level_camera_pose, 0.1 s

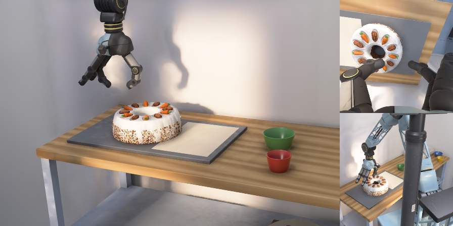R -198 490 1796, 0 100 1, -91 0 41, 59, tips 0 -42 166, 30 122 160, 0 41 168, -30 122 159. Base. Camera 669, -2 32 95, 100 6 0
R451622699500600501409500541059t500500500i500500500m500500500r500500500 B500500500

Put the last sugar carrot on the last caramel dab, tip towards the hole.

R443614692500600500409499541061t500498501i500503497m500500501r500503497
